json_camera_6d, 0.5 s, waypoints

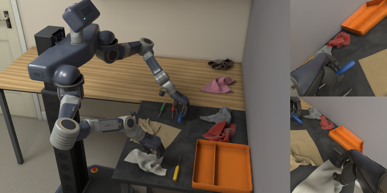R 38 262 1553, 4 76 65, 100 -2 -4, 27, tips 15 26 124, 21 68 125, 4 68 125, -13 69 121, -27 71 109. L 203 100 1850, 4 87 50, -95 -13 30, 12, tips 16 -33 124, 21 -61 126, 4 -60 125, -12 -56 122, -28 -56 110. Base. Camera 1129, -1 -84 -54
{"right": {"position": [0.038, 0.262, 1.553], "rotation": [0.022, -0.649, 0.760, 0.999, -0.019, -0.045], "gripper": 0.027, "thumb": [0.015, 0.026, 0.124], "index": [0.021, 0.068, 0.125], "middle": [0.004, 0.068, 0.125], "ring": [-0.013, 0.069, 0.121], "little": [-0.027, 0.071, 0.109]}, "left": {"position": [0.203, 0.100, 1.850], "rotation": [-0.324, 0.483, -0.814, -0.945, -0.129, 0.299], "gripper": 0.012, "thumb": [0.016, -0.033, 0.124], "index": [0.021, -0.061, 0.126], "middle": [0.004, -0.060, 0.125], "ring": [-0.012, -0.056, 0.122], "little": [-0.028, -0.056, 0.110]}, "base": [0.000, 0.000, 0.000]}

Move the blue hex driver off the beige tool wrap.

{"right": {"position": [0.038, 0.262, 1.553], "rotation": [0.024, -0.649, 0.761, 0.999, -0.017, -0.046], "gripper": 0.027, "thumb": [0.015, 0.025, 0.124], "index": [0.021, 0.068, 0.125], "middle": [0.004, 0.067, 0.125], "ring": [-0.013, 0.069, 0.121], "little": [-0.027, 0.071, 0.109]}, "left": {"position": [0.238, 0.081, 1.901], "rotation": [-0.318, 0.482, -0.816, -0.947, -0.126, 0.294], "gripper": 0.000, "thumb": [0.016, -0.056, 0.116], "index": [0.021, -0.047, 0.121], "middle": [0.004, -0.053, 0.122], "ring": [-0.012, -0.054, 0.121], "little": [-0.028, -0.055, 0.110]}, "base": [0.000, 0.000, 0.000]}
